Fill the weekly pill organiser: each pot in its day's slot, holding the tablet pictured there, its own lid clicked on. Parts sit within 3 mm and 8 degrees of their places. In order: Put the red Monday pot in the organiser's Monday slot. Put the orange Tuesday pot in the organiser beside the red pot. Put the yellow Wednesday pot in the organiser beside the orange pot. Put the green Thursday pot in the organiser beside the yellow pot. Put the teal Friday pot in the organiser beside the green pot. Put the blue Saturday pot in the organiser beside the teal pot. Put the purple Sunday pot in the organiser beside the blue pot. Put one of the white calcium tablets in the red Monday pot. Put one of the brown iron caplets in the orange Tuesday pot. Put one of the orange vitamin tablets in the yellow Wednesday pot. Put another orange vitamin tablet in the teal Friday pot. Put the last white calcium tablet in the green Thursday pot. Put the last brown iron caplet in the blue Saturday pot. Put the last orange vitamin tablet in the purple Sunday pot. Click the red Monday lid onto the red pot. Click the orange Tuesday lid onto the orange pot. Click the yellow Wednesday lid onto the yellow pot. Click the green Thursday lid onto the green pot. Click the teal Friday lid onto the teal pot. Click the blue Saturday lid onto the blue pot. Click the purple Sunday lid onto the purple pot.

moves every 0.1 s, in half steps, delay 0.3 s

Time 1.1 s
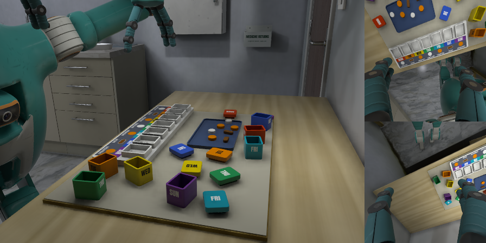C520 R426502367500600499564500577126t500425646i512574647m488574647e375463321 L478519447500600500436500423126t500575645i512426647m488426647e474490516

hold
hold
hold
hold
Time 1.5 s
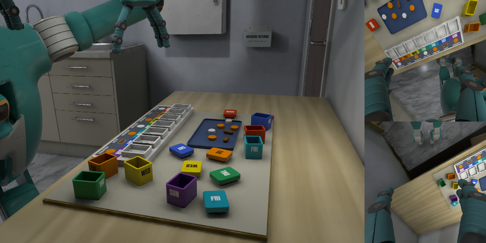C520 R418502367500600499568500573126t500425646i512574647m488574647e361463324 L475519443500600500432500426126t500575645i512426647m488426647e474490511

hold
hold
L523510493500508500500t500494500i500506500m500506500
L546520486500518500500t500488500i500512500m500512500
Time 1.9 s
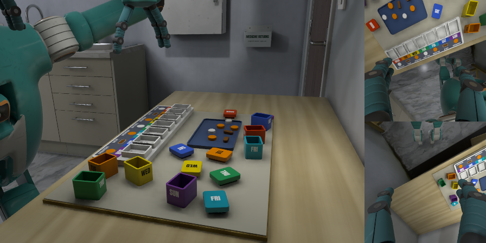C520 R419502367500600499568500573126t500425646i512574647m488574647e362463324 L475519443500600500433500426126t500575645i512426647m488426647e474490511

L571532478500526500500t500488500i500512500m500512500
L588538473500532500500t500490500i500511500m500511500
L598542472500536500500t500493500i500511500m500511500
L598542472499536498500t500495500i500511500m500511500
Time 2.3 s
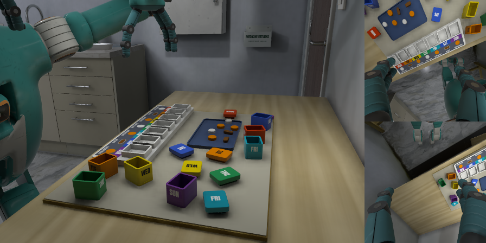C520 R419502367500600499568500573126t500425646i512574647m488574647e361463324 L481522441500600500426500432115t500567646i512435647m488435647e475490510

L598542470498536499500t500495500i500511500m500511500
L598542470498536499500t500494500i500511500m500511500
L598542470499536498500t500493500i500511500m500511500e525504453
L596542471499536498500t500492500i500511500m500511500
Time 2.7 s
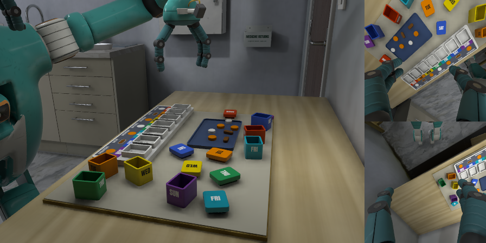C520 R419502366500600499568500573126t500425646i512574647m488574647e361463324 L502531436499600501412500453093t500558646i512448647m488448647e479491504

L596542471499536496500t500491500i500505500m500505500
L596548471499534498500t500491500i500504500m500504500
L589556471499532498500t500491500i500502500m500502500
L578562474499530498500t500502500
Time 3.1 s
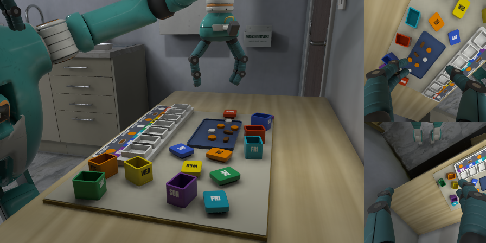C520 R419502366500600499568500573126t500425646i512574647m488574647e361463324 L522540430499600500402499478073t500550646i512460647m488460647e485493494

L552558484499520498500t500493499i500509499m500509499
L525548492499510498500t500499500i500501500m500501500
L508528498t500489499i500506499m500506499
Lt500498500i500497500m500497500
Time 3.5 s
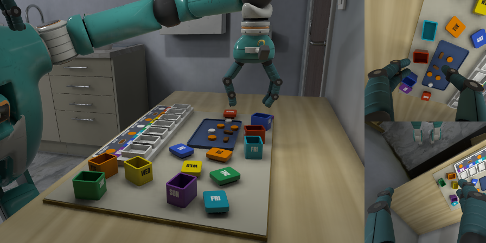C520 R419502366500600499568500573126t500425646i512574647m488574647e361463324 L540552424499600501400499501064t500543646i512462647m488462647e490498480

hold
hold
hold
hold
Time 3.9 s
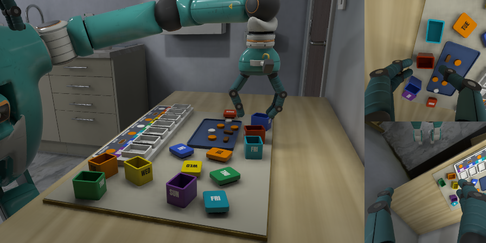C520 R419502366500600499568500573126t500425646i512574647m488574647e361463324 L542557424500600501400500503053t500536646i512466646m488466646e491500478

L499504502
L500512506
L500520508
L500526506
L499532502
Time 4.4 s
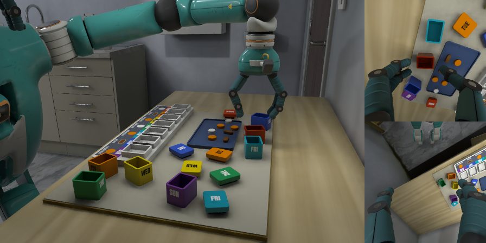C520 R419502366500600499568500573126t500425646i512574647m488574647e361463324 L542558424500600500400500503057t500538646i512464646m488464646e491500478

L500534500e499504502
L500532500
L500526500
L500516500
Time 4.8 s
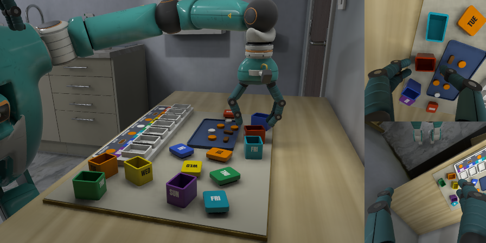C520 R419502366500600499568500573126t500425646i512574647m488574647e361463324 L542564425500600500400500503057t500538646i512464646m488464646e492502480

hold
hold
hold
Lt500495500i500505500m500505500
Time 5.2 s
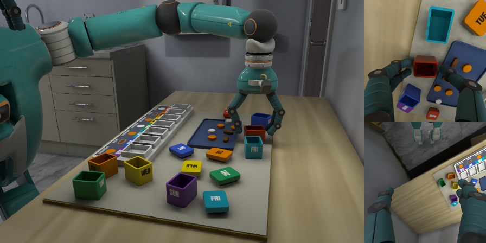C520 R419502366500600499568500573126t500425646i512574647m488574647e361463324 L542568425500600500400500503057t500538646i512464646m488464646e492503480

hold
Lt500495500i500505500m500505500
Lt500495500i500505500m500505500
Lt500495500i500505500m500505500
Lt500495500i500505500m500505500
Lt500497499i500502500m500502500
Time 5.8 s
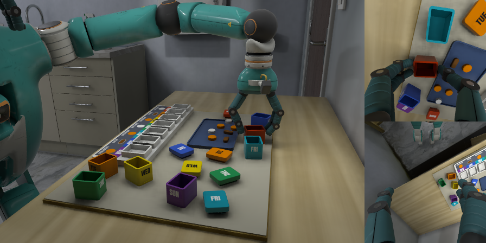C520 R419502366500600499568500573126t500425646i512574647m488574647e362463324 L542568425500600500400500503048t500533646i512468647m488468647e492503480

Lt500490497i500506498m500506498
Lt500484495i500511497m500511497
Lt500482494i500514496m500514496
L499488502t500482495
L494466506i500514497
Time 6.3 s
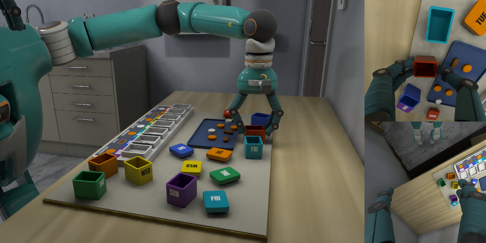C520 R419502366500600499568500573126t500425646i512574647m488574647e362463324 L542568425500600500400500503043t500531646i512470647m488470647e492503480

L480452523499502498500m500514497
L459454550500506500500
L445468573500510500500
L437484580498512501500
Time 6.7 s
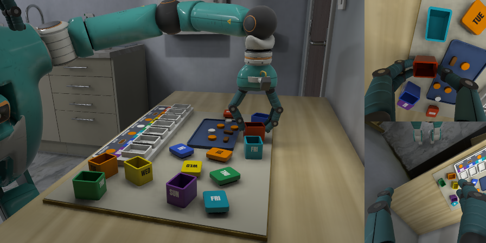C520 R419502366500600499568500573126t500425646i512574647m488574647e362463324 L541565426500600500400500503041t500529645i512471646m488471646e491502481

L433496583501510502500
L433500583501510502500
L435500581501510502500
L435502581501510502500
